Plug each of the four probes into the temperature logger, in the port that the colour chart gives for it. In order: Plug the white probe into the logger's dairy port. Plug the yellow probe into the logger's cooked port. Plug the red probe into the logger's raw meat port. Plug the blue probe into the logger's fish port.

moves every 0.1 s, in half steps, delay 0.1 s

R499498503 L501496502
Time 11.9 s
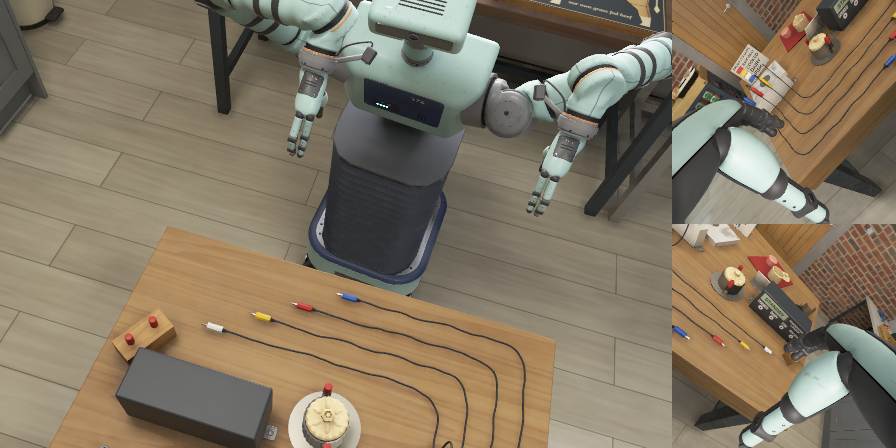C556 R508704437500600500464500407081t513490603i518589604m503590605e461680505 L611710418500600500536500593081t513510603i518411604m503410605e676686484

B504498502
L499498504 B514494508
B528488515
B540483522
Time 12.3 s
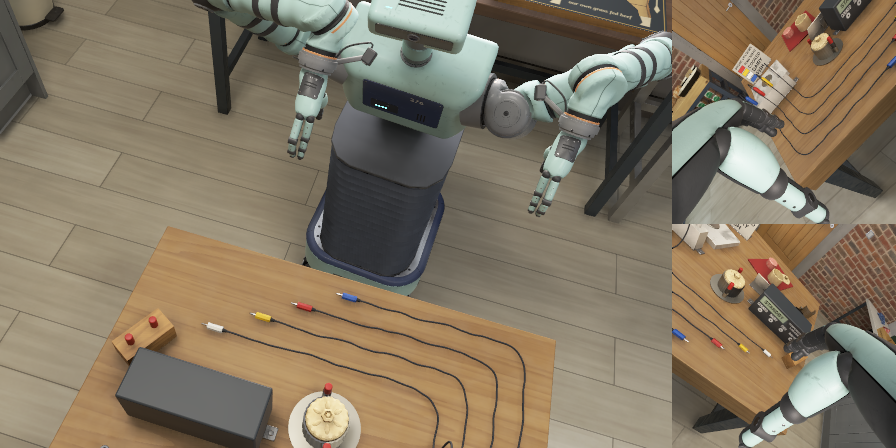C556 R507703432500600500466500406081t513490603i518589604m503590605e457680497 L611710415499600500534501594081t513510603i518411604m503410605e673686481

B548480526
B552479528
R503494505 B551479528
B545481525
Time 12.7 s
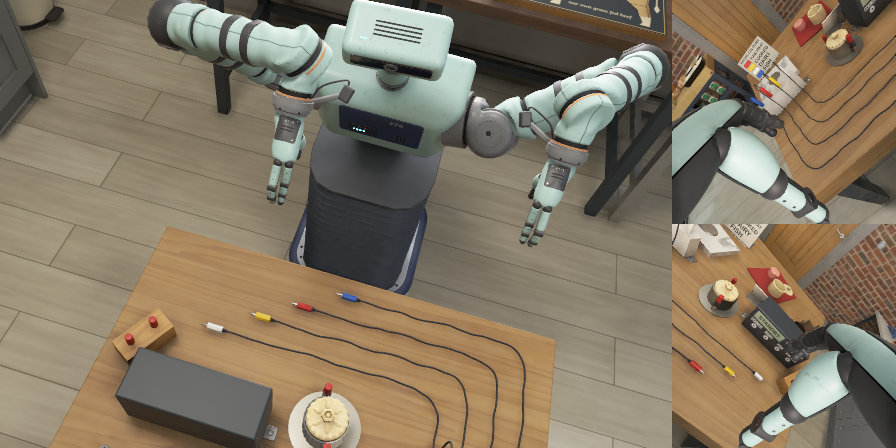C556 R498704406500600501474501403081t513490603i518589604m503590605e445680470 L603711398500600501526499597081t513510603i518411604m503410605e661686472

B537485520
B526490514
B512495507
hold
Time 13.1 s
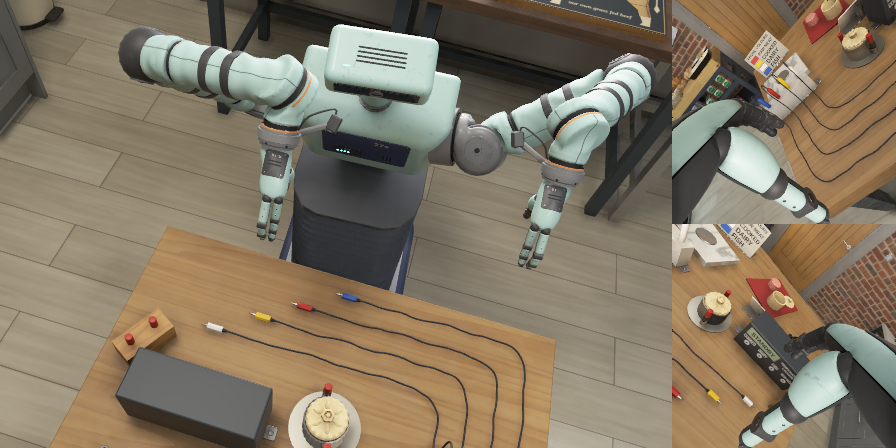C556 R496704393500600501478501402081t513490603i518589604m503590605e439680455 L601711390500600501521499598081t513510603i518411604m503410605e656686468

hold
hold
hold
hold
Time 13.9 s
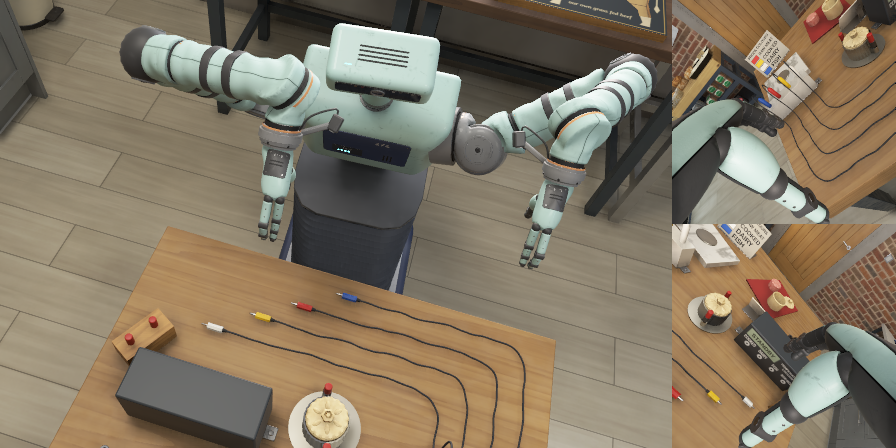C556 R497704395500600500478500402081t513490603i518589604m503590605e440680455 L602710392500600500521500598081t513510603i518411604m503410605e656686467

hold
hold
Ri501500500
Ri502500500m501500500
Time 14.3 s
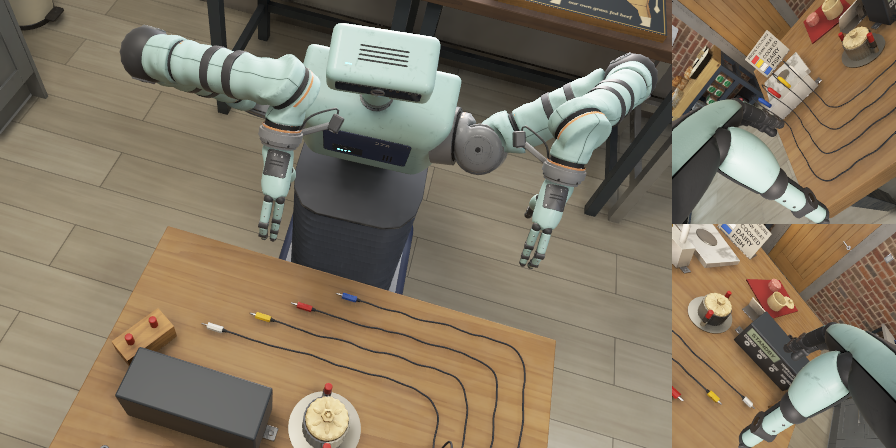C556 R497704394500600500478500402081t513490603i518589604m503590605e440680455 L602710391500600500522500598081t513510603i518411604m503410605e656686467

Rm502500500
hold
hold
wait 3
R500498502500500498500
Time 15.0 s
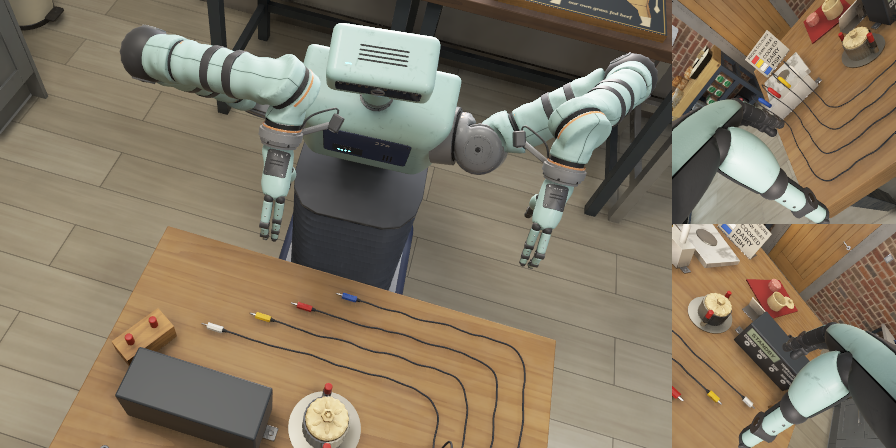C556 R497704394500600500478500402081t513490603i520589604m505590605e440680455 L602710391500600500521500598081t513510603i518411604m503410605e656686467

R506500501501500494500
R514502502502498488500e499504496
R522506501503498481500e495506497
R531508501504498473500e493510493
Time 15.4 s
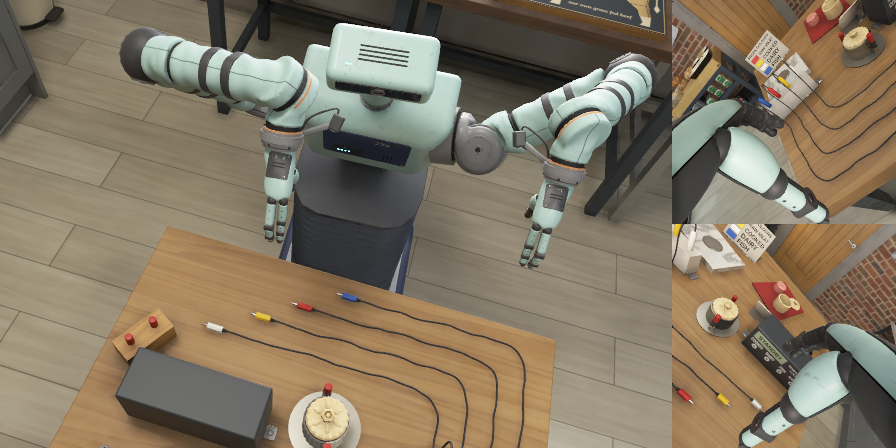C556 R501705394512599502480505402081t513490603i520589604m505590605e439681454 L602710391500600500522500598081t513510603i518411604m503410605e656686467

R541508502506498463500e491514491
R549506504511498454500e490518489
R557500505515500443500e490520489
R566490506520504432500e488522490
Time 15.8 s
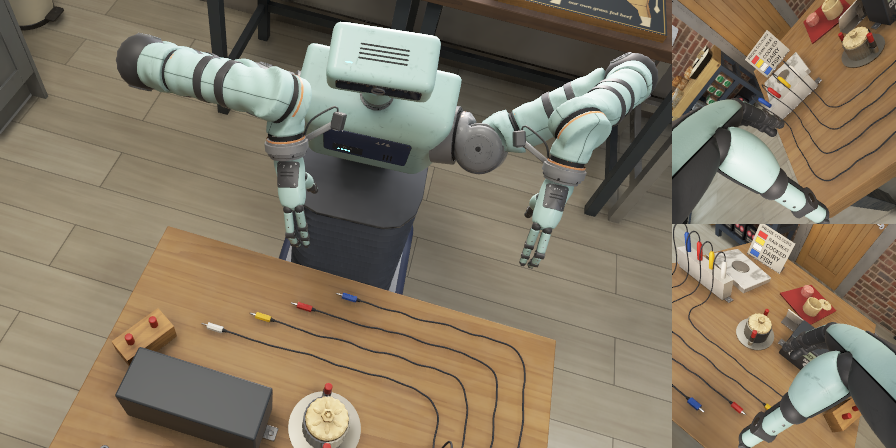C556 R513706395542590510484518403081t513490603i520589604m505590605e437684453 L602710391500600500521500598081t513510603i518411604m503410605e656686467

R570476509524508423500e486526488
R568460510531514414500e482528491
R561442505540518407500e482528491
R548422495551524397500e482530491
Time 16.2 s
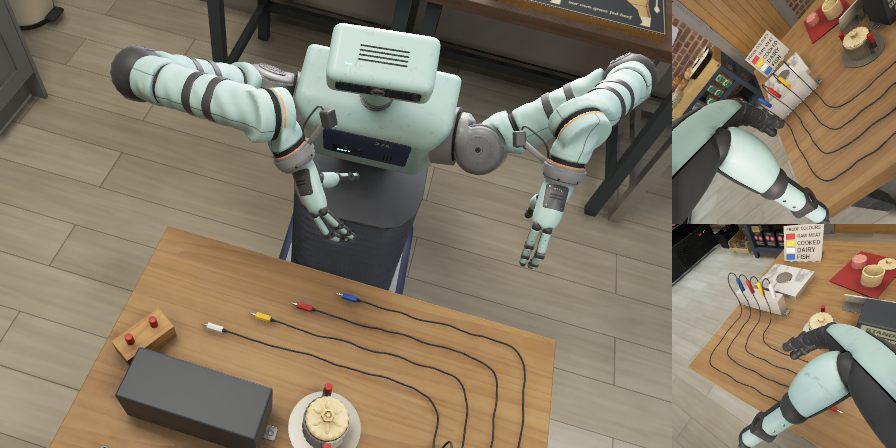C556 R529697396588544520496548412081t513490603i520589604m505590605e434689451 L602710391500600500522500598081t513510603i518411604m503410605e656686467

R525406480562530389500e480536491
R498398460571532386500e480538491
R470400440583536382500e483534493
R444416424596538378500e485526496
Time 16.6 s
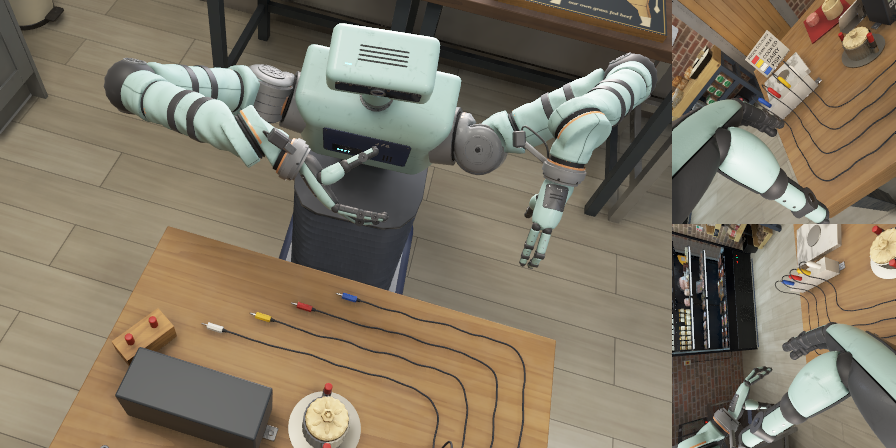C556 R530673386590456494534577445081t513490603i520589604m505590605e430695450 L602710391500600500521500598081t513510603i518411604m503410605e656686467

R423444411606536376500
R406482401612536373500
R396518403613536371500
R400538418609530372500e497516492
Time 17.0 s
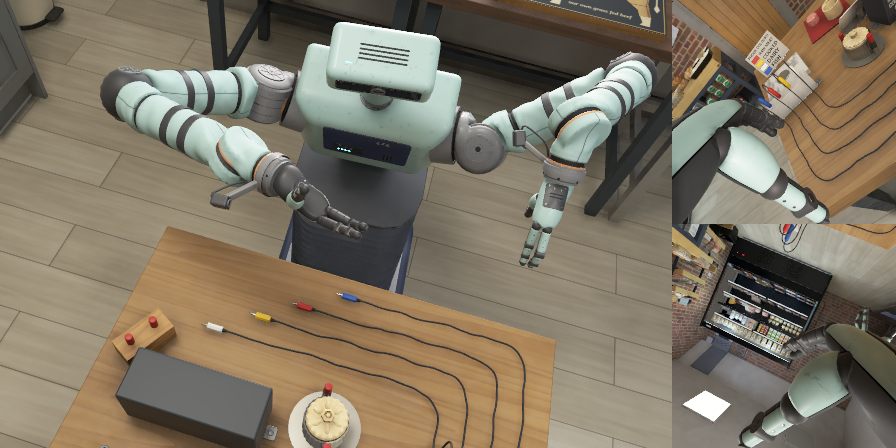C556 R508668363517437424589542484081t513490603i520589604m505590605e428700449 L602710392500600500521500598081t513510603i518411604m503410605e656686467

R419542446600524373500e501506494
R443534474588518375500e507500491
R465528495578516376500e507500491
R475532506572518379500
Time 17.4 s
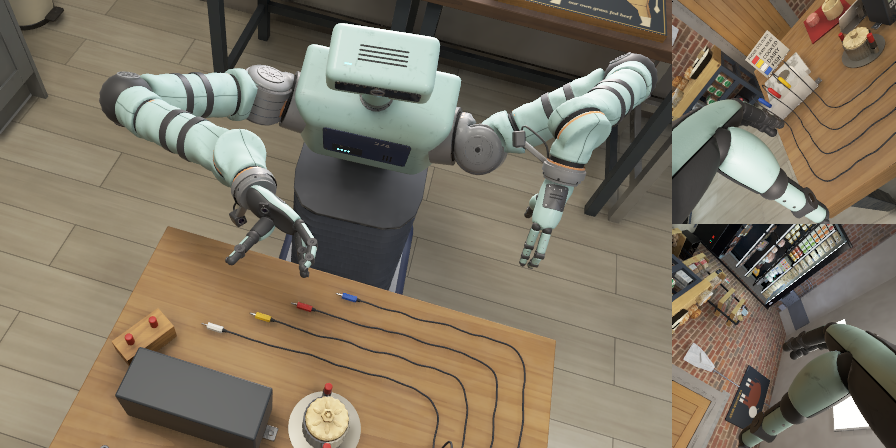C556 R493679354475510404588462473081t513490603i520589604m505590605e429700448 L602710392500600500521500598081t513510603i518411604m503410605e656686467

R474546512572526388500
R462568518571536400500e499512492
R454586527571544420500e493522493
R451592538565544439500e491524495
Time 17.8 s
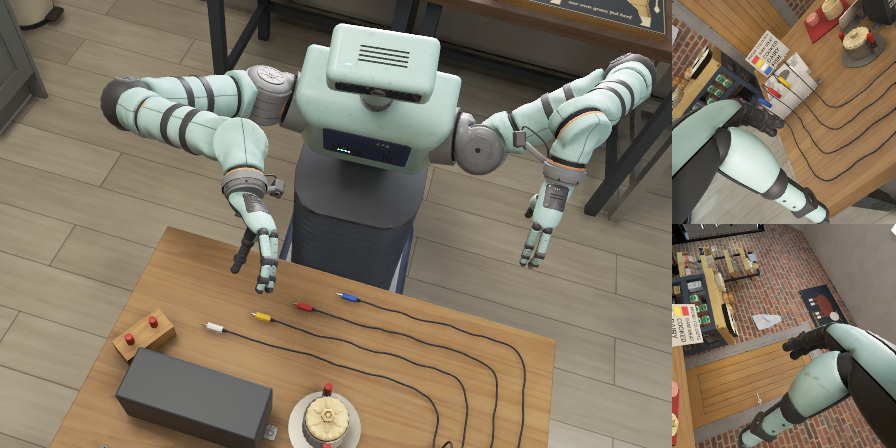C556 R484699360487578439527443422081t513490603i520589604m505590605e428703447 L602710391500600500522500598081t513510603i518411604m503410605e656686467

R454588546560542456500e491526495
R459576549554538467500e493524495
R465564550547534476500e493524495
R469552549542530483500e495520495
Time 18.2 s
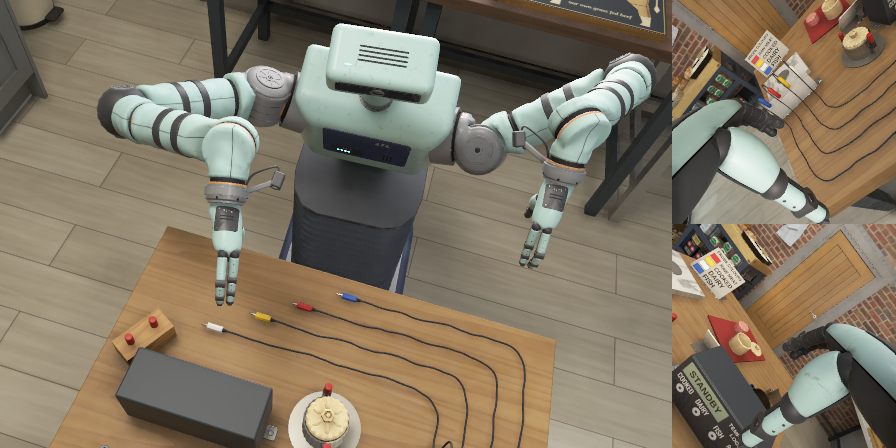C556 R476716372496597475491475404081t513490603i520589604m505590605e425708447 L602710391500600500522500598081t513510603i518411604m503410605e656686467

R475540544535524489500e495518497
R480530540527520494500e497514496
R483524533524516496500e497514496
R486516525518512497500e499510496
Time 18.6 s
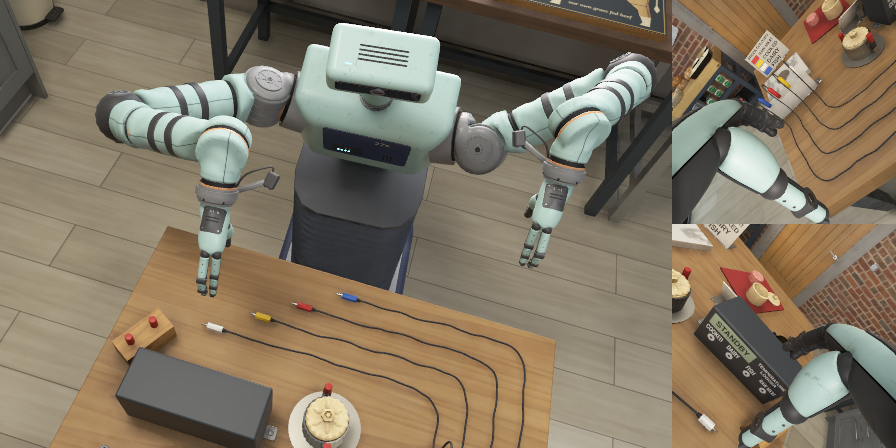C556 R472724380500600496477496403081t513490603i520589604m505590605e424711447 L602710391500600500522500598081t513510603i518411604m503410605e656686467

R491510518512508498500e498508498
R494504513e500506498
R497500507504502501500e501508494
Re503502493
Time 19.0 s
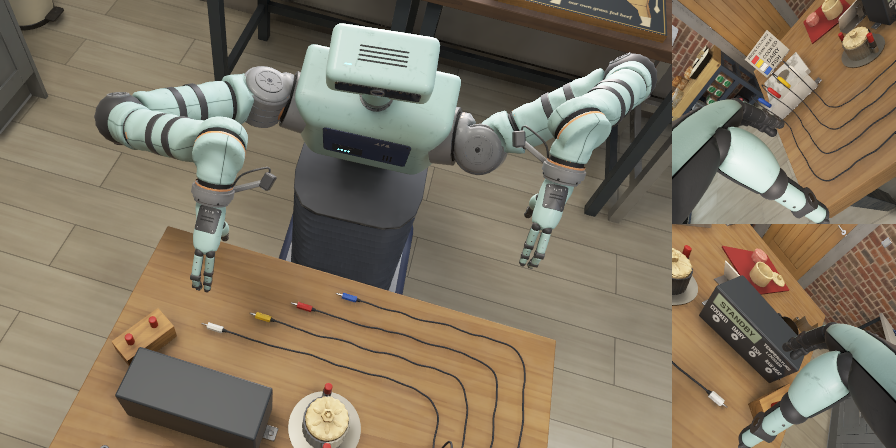C556 R471725382500600500474500404081t513490603i520589604m505590605e424712447 L602710391500600500521500598081t513510603i518411604m503410605e656686467

R502496502500500500500
hold
hold
hold
R499496504
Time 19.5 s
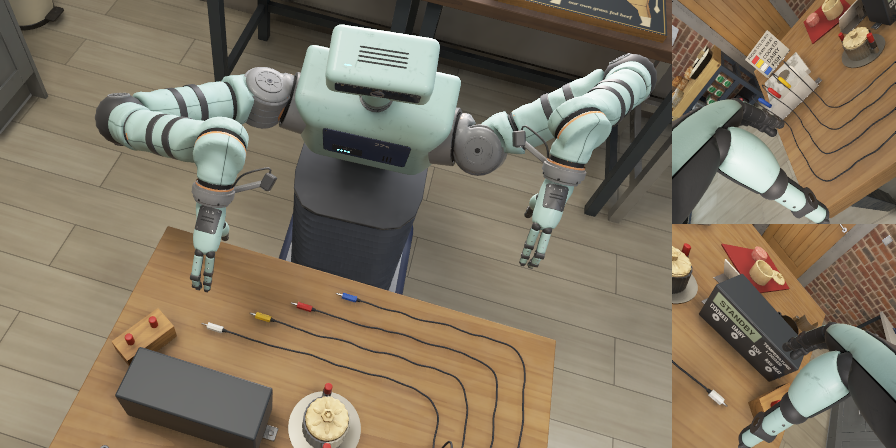C556 R471725382500600500474500404081t513490603i520589604m505590605e424712447 L602710391500600500521500598081t513510603i518411604m503410605e656686467

hold
R501496504
hold
hold
R498508500t500501500i500496501m500498500
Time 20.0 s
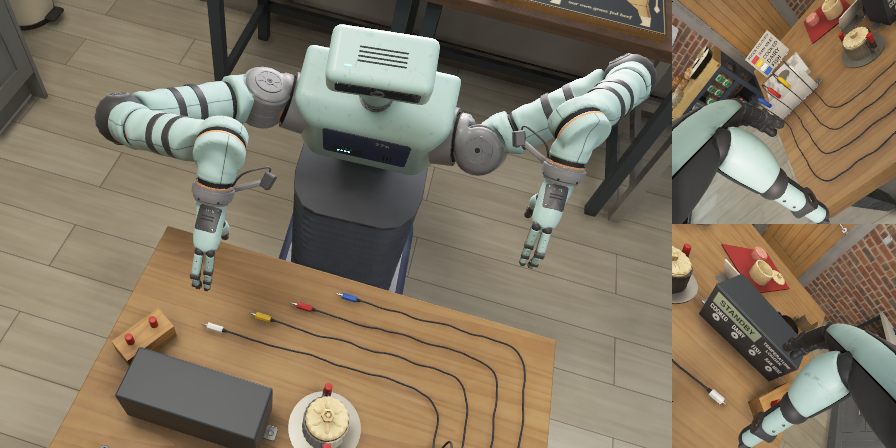C556 R471725382500600500474500404081t513490603i520589604m505590605e424712447 L602710391500600500521500598081t513510603i518411604m503410605e656686467

R498520498t500507501i500490501m500493500
R497534496t500512501i500486501m500488500
R497544494t500515501i500488500m500488500
R497550494t500513500i500489500m500488500
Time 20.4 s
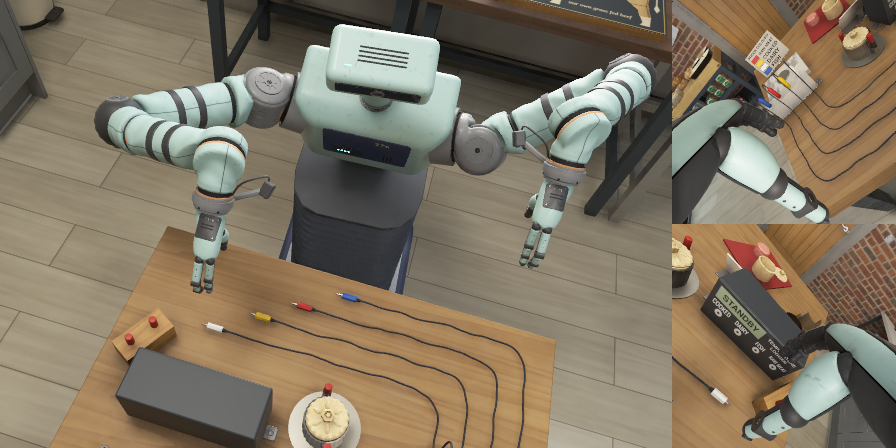C556 R470734381500600500474500404061t513503605i520574605m505577605e422716448 L602710391500600500522500598081t513510603i518411604m503410605e656686467

R497550494t500512500i500489500m500488500
R497548494t500506500i500496500m500489500
R499548494t500506500i500496500m500495500
R499550494t500501500i500499500m500500499
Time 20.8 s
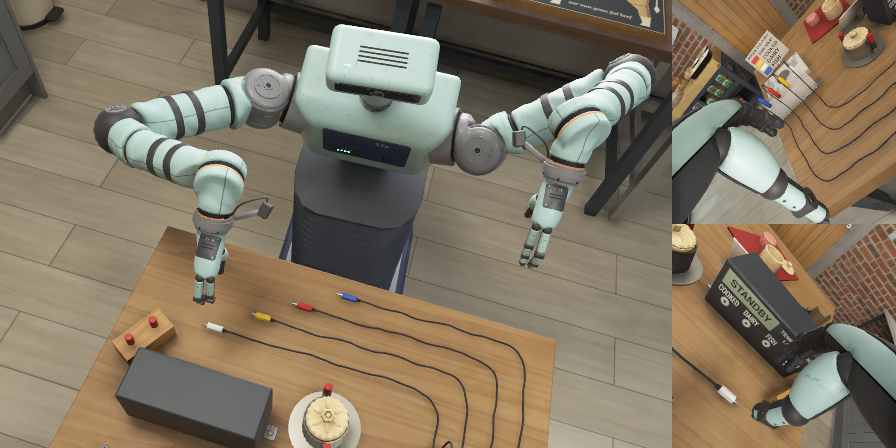C556 R470744379500600500474500404043t513511605i520567606m505567605e421722448 L602710391500600500522500598081t513510603i518411604m503410605e656686467

R497550494t500512499i500493499m500496499
R497550494t500501500i500498500m500498500
R497548494t500509499i500495500m500495500e499538496
R497538496t500497500i500502500m500500501
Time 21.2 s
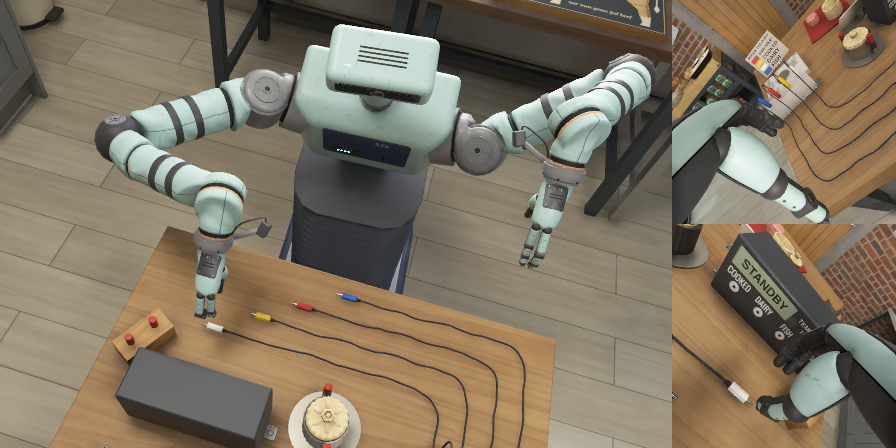C556 R469756377500600500474500404034t513517604i520563605m505564605e420729448 L602710391500600500522500598081t513510603i518411604m503410605e656686467

R498524498
R500510500
hold
R500498502
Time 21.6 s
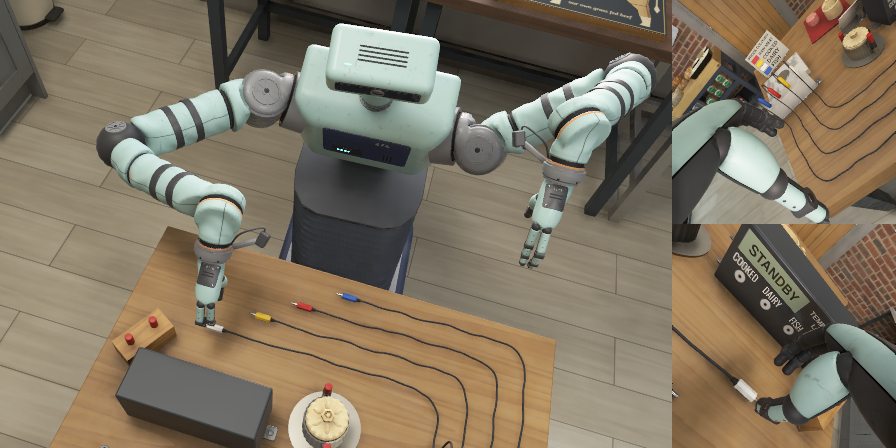C556 R469760377500600500474500404038t513514604i520565605m505565606e420732448 L602710391500600500522500598081t513510603i518411604m503410605e656686467

hold
R500500502t500503500i500498500m500497499
R502510498t500505500
R501524494t501519496i499491499m500491497
R501542492t500501500i500499500m500500501
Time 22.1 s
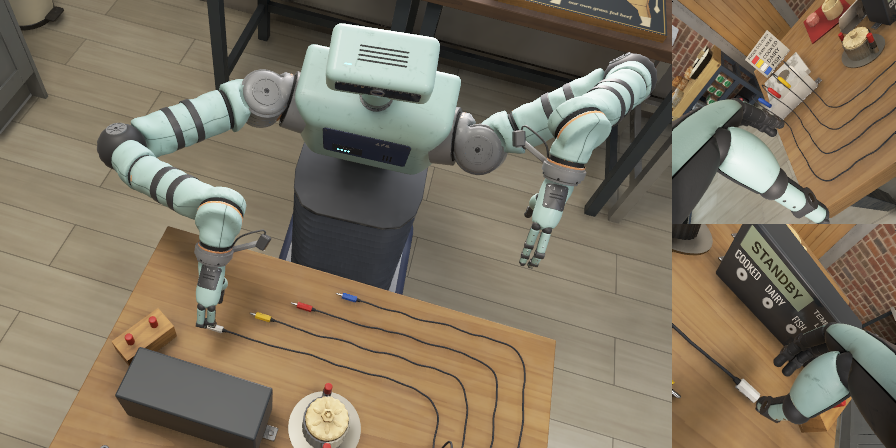C556 R469763376500600500474500404028t513520604i520562605m505561604e420734447 L602710391500600500521500598081t513510603i518411604m503410605e656686467

R501554494t501512497i500493499m500494499
R500548498t499492502i501502501m500503502
R498534500
R500524502m500503501
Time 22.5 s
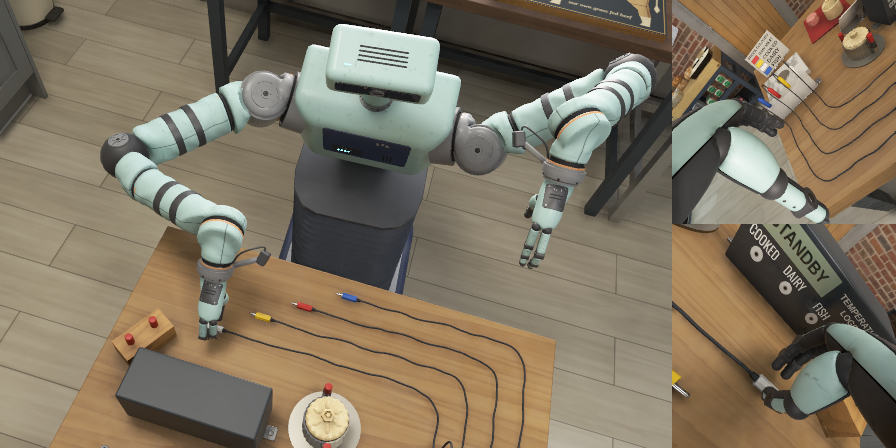C556 R469775375500600500474500404028t512520604i520560606m505561606e420740448 L602710391500600500522500598081t513510603i518411604m503410605e656686467

R500516502
R500508502
hold
R500502502t501499500
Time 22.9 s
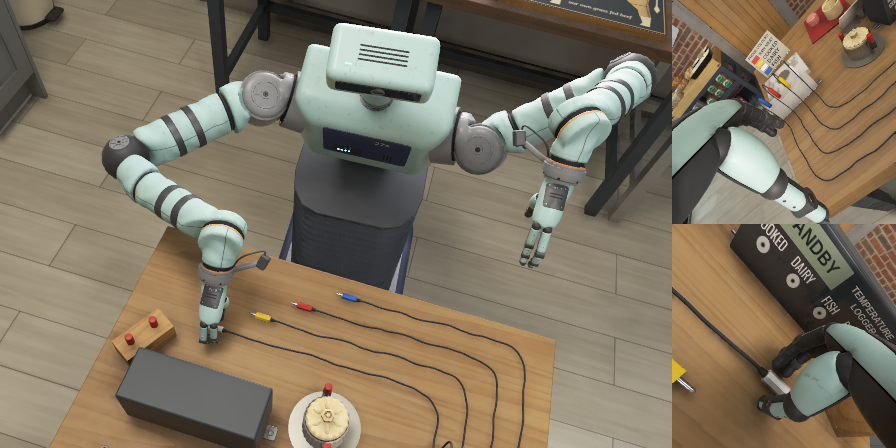C556 R469776375500600500474500404030t512518604i520561606m505561605e420741448 L602710392500600500522500598081t513510603i518411604m503410605e656686467

hold
Rt501503500i500496500m500497500
R500500502t501505500i500494500m500495500
R500498502m500495500
Rt500505500i500493500m500495500
Rt500504500i500493499m500495500
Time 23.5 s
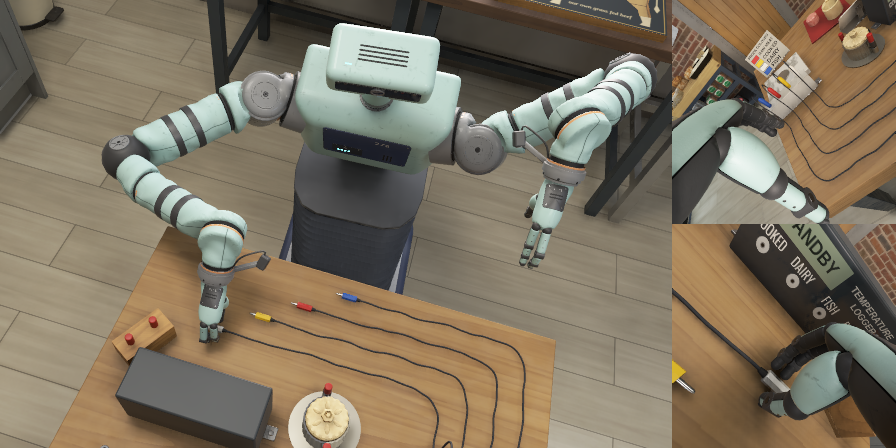C556 R469776374500600500474500404021t513523605i520557606m505556605e420741448 L602710391500600500521500598081t513510603i518411604m503410605e656686467

Rt500504500i500492499m500495500
Rt500504500i499493499m500495500
Rt500504500i500495500m500495500
Rt500503500m500495500
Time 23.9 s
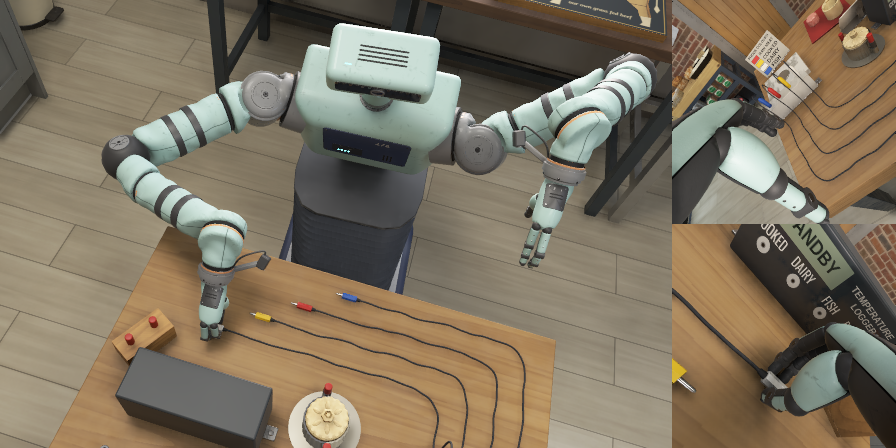C556 R469776375500600500474500404012t513526605i520550605m505551606e420741448 L602710392500600500521500598081t513510603i518411604m503410605e656686467

Rt500502499i500499499m500499499
Rt502519493i498492497m499492496
Rt504535482i496484492m499485491
Rt507543472i495479489m499480487
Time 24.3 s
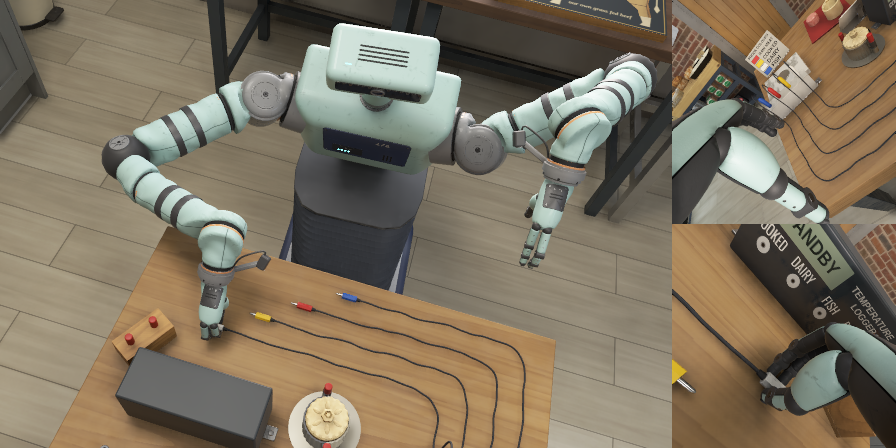C556 R469776375500600500474500404009t513527604i520548605m505549605e420741448 L602710391500600500522500598081t513510603i518411604m503410605e656686467

Rt506541473i496478488m499480487
Rt506540474
hold
hold
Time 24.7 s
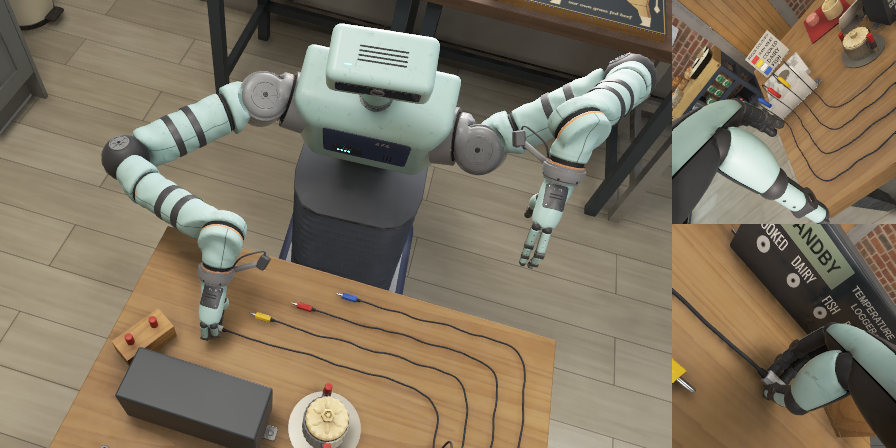C556 R469776375500600500474500404007t513529604i520548605m505548605e420741448 L602710391500600500521500598081t513510603i518411604m503410605e656686467

R502482500500494500500
R504468499500486500500
R506464497500470500500
R507468493500454500500
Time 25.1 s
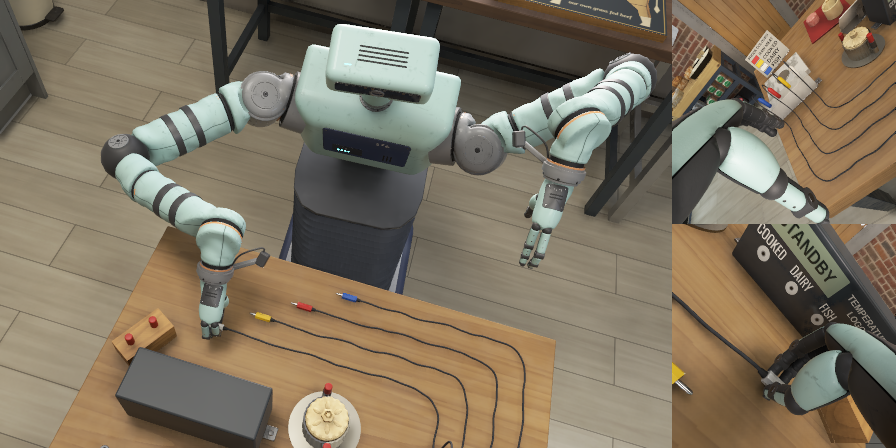C556 R470771374500600500486500401007t513529604i520548605m505548605e420739448 L602710391500600500521500598081t513510603i518411604m503410605e656686467

R511474490500448500500
R512478488500448500500
R516480485500448498500
R516484483498446500500
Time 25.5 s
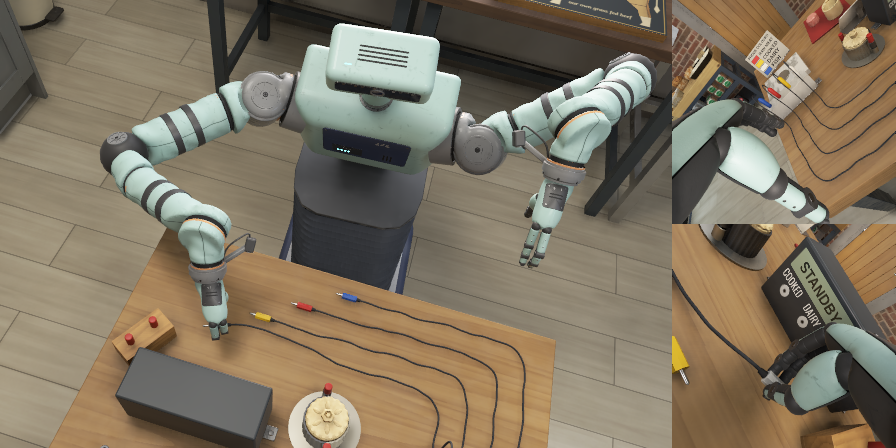C556 R472767371500600501521501402007t513529604i520548605m505548605e420741448 L602710391500600500521500598081t513510603i518411604m503410605e656686467

R515488481498446500500
R517490481500448500500
R517492481500448500500
R515496481498448500500
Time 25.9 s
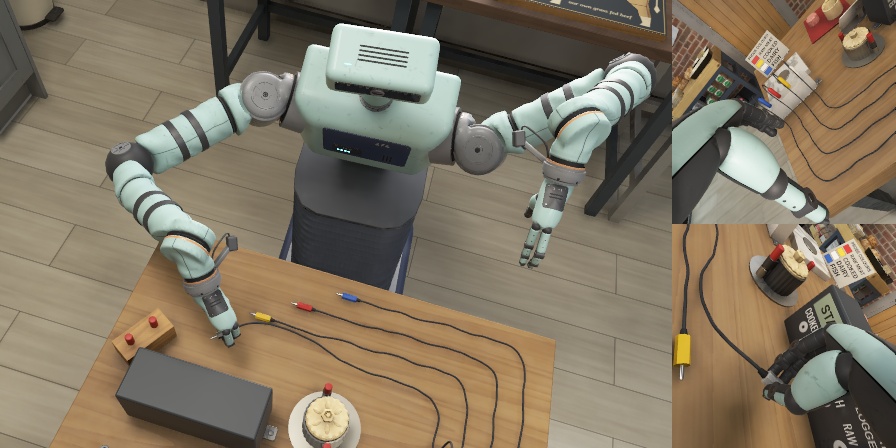C556 R476765366500600500563500422007t513529604i520548605m505548605e424744442 L602710391500600500521500598081t513510603i518411604m503410605e656686467

R516500483498448500500
R514500484500448500500
R511502482500446500500
R510504484498450500500
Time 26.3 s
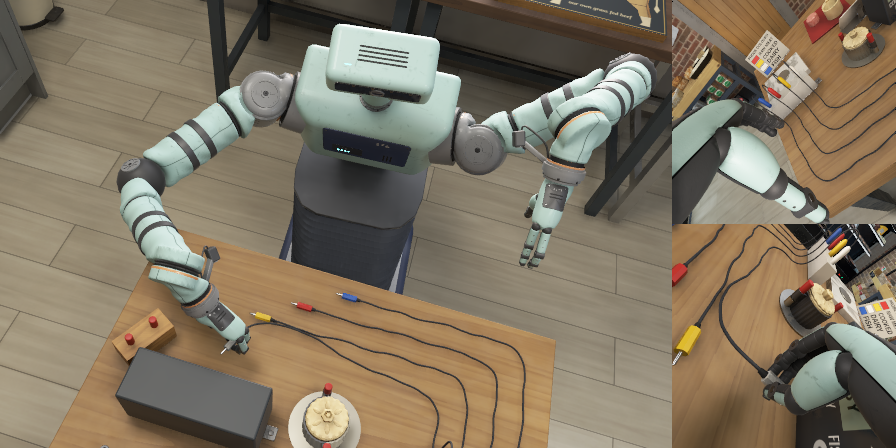C556 R479765362500600500586500449007t513529604i520548605m505548605e432745434 L602710391500600500521500598081t513510603i518411604m503410605e656686467

R506506485498464502500
R504510487500476502500
R501506494500488500500
hold
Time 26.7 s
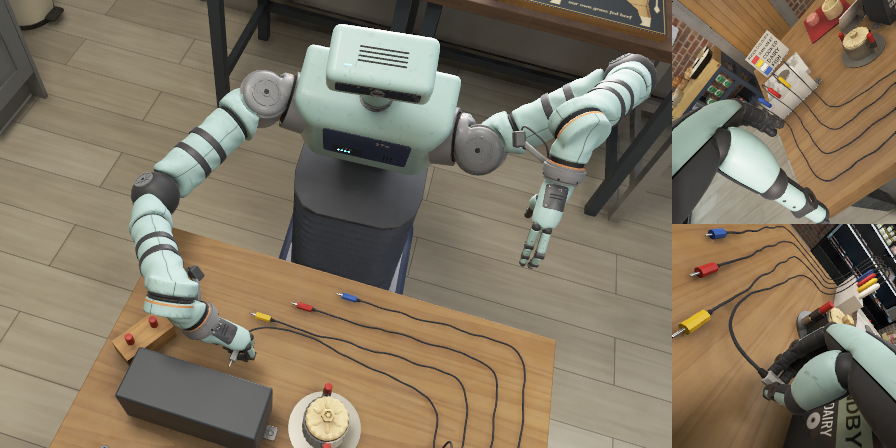C556 R480768359500600500596500472007t513529604i520548605m505548605e438745429 L602710391500600500521500598081t513510603i518411604m503410605e656686467

R500496502
hold
R500496500
R494498489
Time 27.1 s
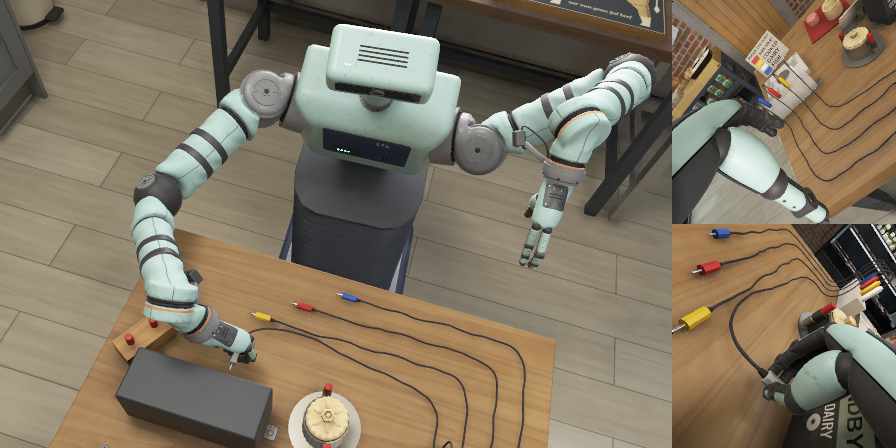C556 R480768358500600500596500473007t513529604i520548605m505548605e438745429 L602710391500600500521500598081t513510603i518411604m503410605e656686467

R490498477
R492496477
R495496481
R496496486
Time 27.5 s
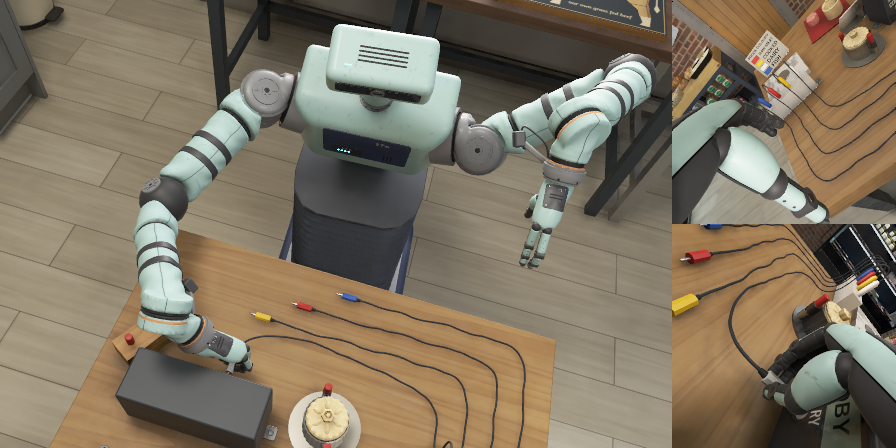C556 R479768352500600500596500473007t513529604i520548605m505548605e442743425 L602710391500600500521500598081t513510603i518411604m503410605e656686467

R497498492
R497498494
R497496494
R498496498
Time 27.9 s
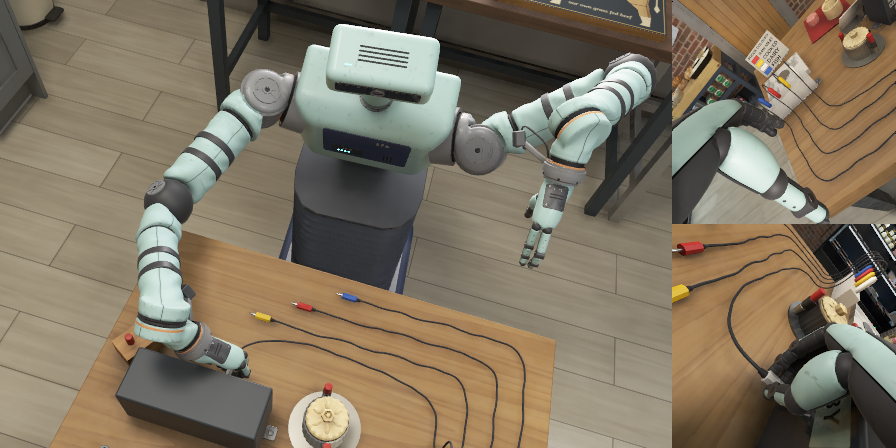C556 R478768351500600500596500472007t513529604i520548605m505548605e444743424 L602710391500600500521500598081t513510603i518411604m503410605e656686467

hold
hold
R496498499
R493498495
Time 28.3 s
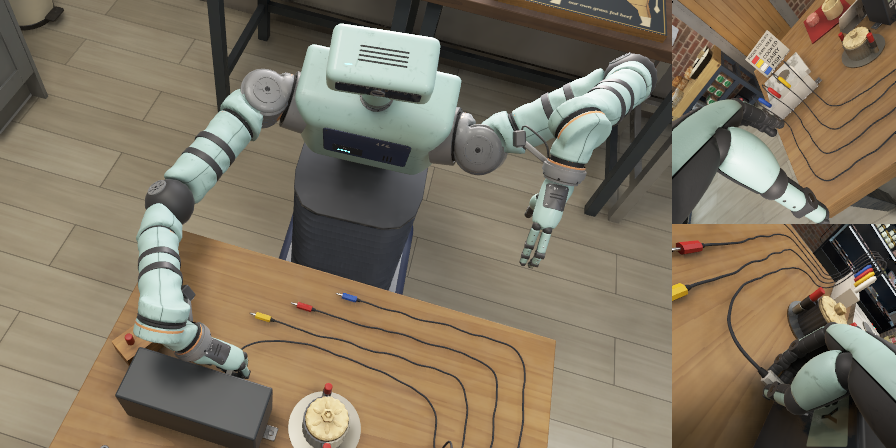C556 R478768350500600500596500473007t514529604i520549605m506549605e445743423 L602710392500600500521500598081t513510603i518411604m503410605e656686467

R493498493
R493498493
R491498493t505539475
R489498492
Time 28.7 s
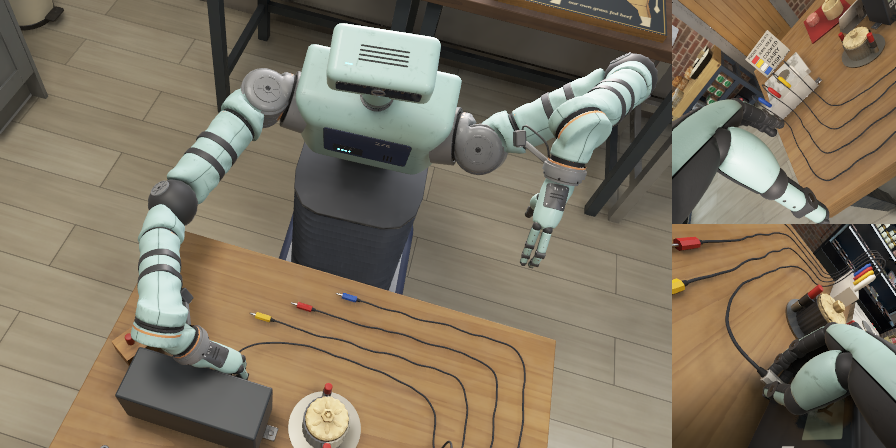C556 R477768349500600500596500473007t514530604i520549605m506549605e446742422 L602710392500600500521500598081t513510603i518411604m503410605e656686467

R488498490
R488500488t505539474
hold
hold
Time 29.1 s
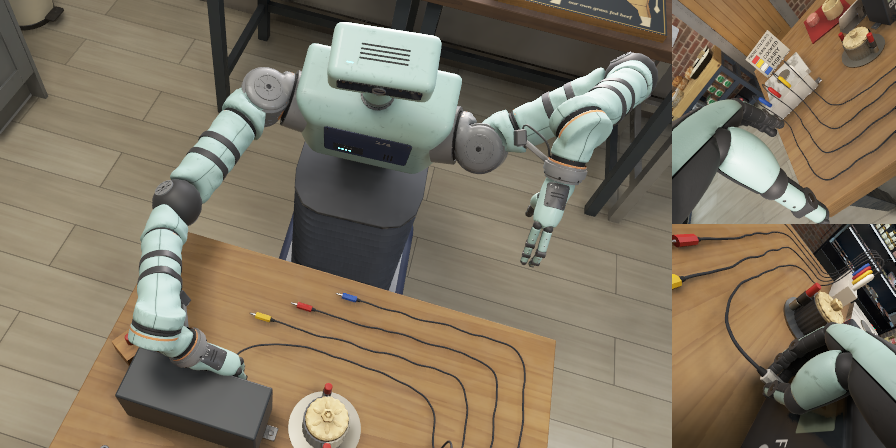C556 R477768348500600499596500473007t514531603i520550605m506550605e448741421 L602710392500600500521500598081t513510603i518411604m503410605e656686467

hold
R496500499
R500498502
R501498504
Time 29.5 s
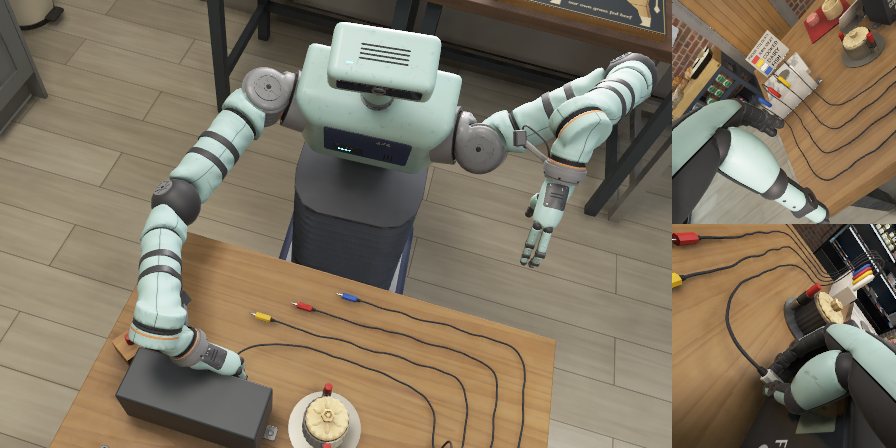C556 R477768348500600499596500473007t514530603i520550605m506550605e447741422 L602710391500600500522500598081t513510603i518411604m503410605e656686467

R501498506
hold
hold
R500498502t504531483i497482492m498483491
R500498500t501512496i499494498m499494498
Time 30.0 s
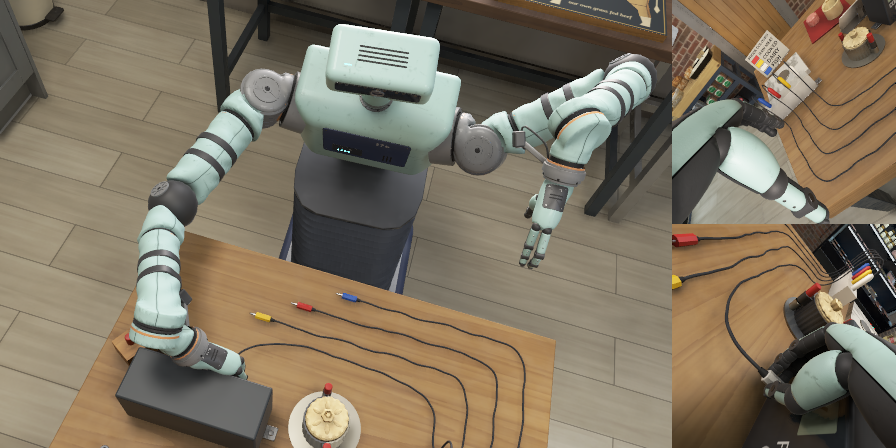C556 R477768348500600500596500473007t513530603i520549605m506550605e446742422 L602710391500600500521500598081t513510603i518411604m503410605e656686467

Rt500499500i500501500m499500500
R500498502t500499500m498501500
R500496502t500499500i500502500m500502500
R501492504t500499499i500502499m500502499
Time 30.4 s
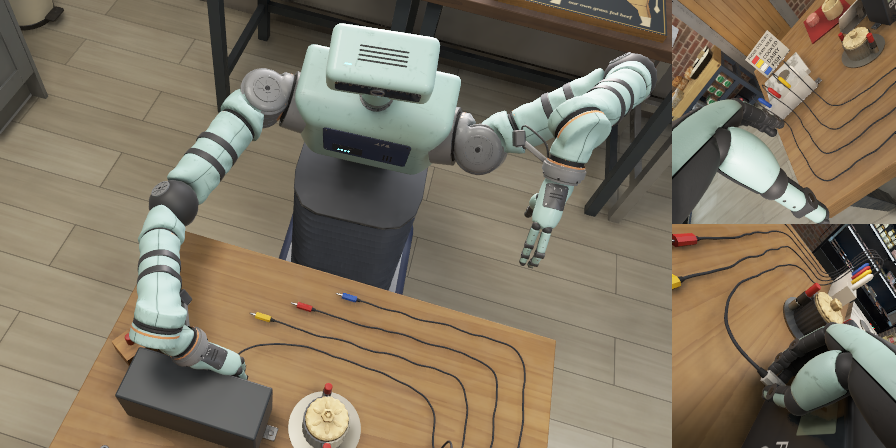C556 R477767348500600499596500473012t513527604i520551605m506552606e447741422 L602710392500600500521500598081t513510603i518411604m503410605e656686467

R504474514t500495499i500506499m500506499
R508456525500504500500t500489500i500511500m500510500
R511454535500524500500t500487501i500512501m500511500
R514462538502544500500i500508501
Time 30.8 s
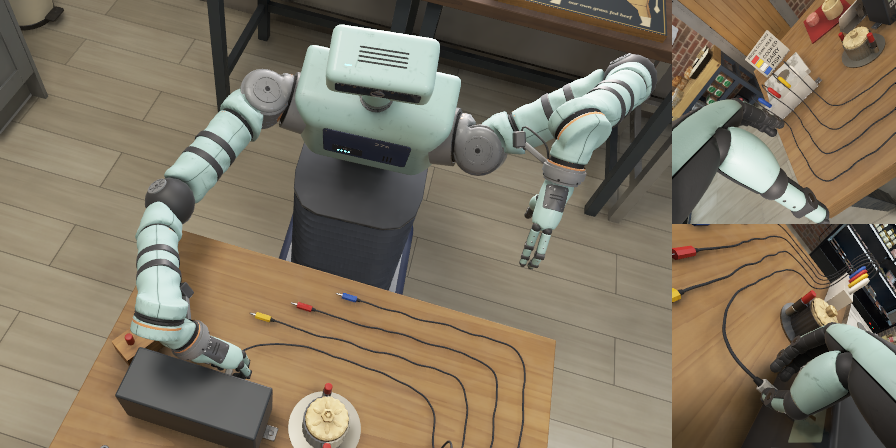C556 R478761351500600499595500469025t513521604i520559605m506559605e441740425 L602710391500600500521500598081t513510603i518411604m503410605e656686467

R515470542502552500500
R517476544500554498500t500498500i500501500
R519480544500554498500
R519486546502554500500
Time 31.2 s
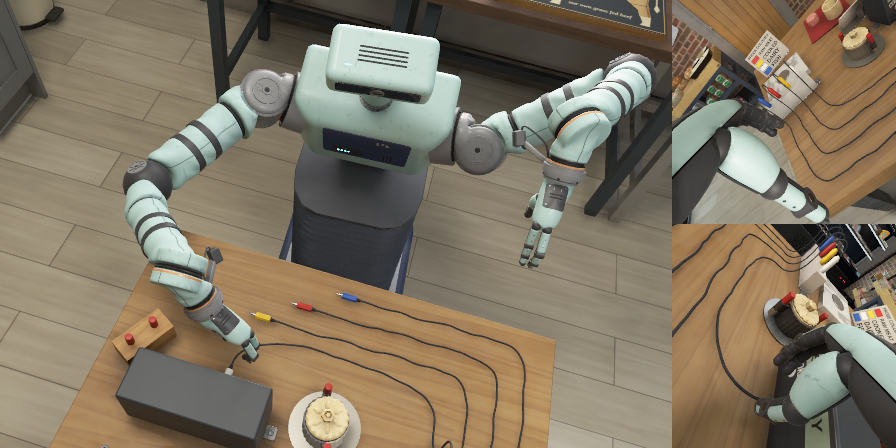C556 R482756360500600500575500434038t513514604i520565606m506564605e430738435 L602710391500600500522500598081t513510603i518411604m503410605e656686467

R522490547500554498500e476486526
R521496545500554498500
R519500544502554498500
R519504542502554500500
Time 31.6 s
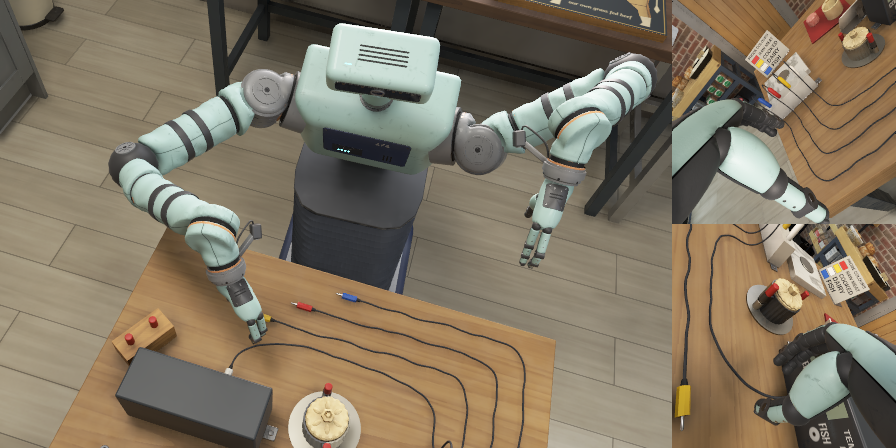C556 R487755370500600499541500409038t513514604i520565606m506564605e425733440 L602710392500600500521500598081t513510603i518411604m503410605e656686467

R518508538500554500500
R515510534500554498500
R513514528502554498500
R510518523502552500500
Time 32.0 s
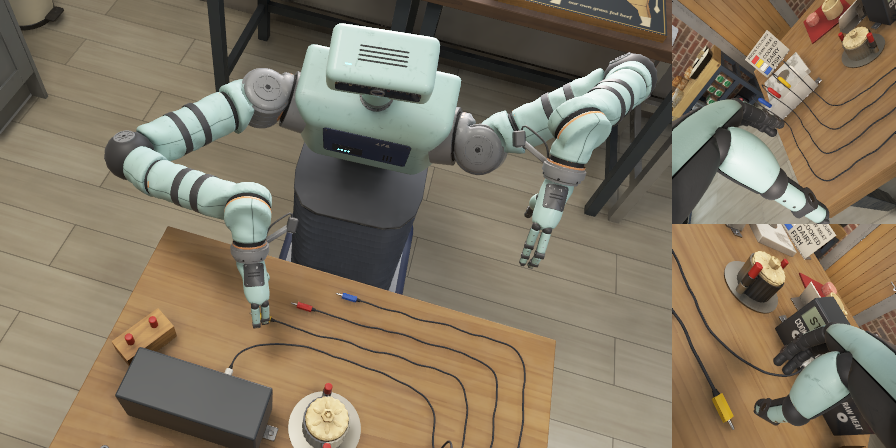C556 R491758379500600500496500400038t513514604i520565606m506564605e427726439 L602710392500600500521500598081t513510603i518411604m503410605e656686467

R507518517500540500500
R506518511500526500500
R503510506500514500500
hold
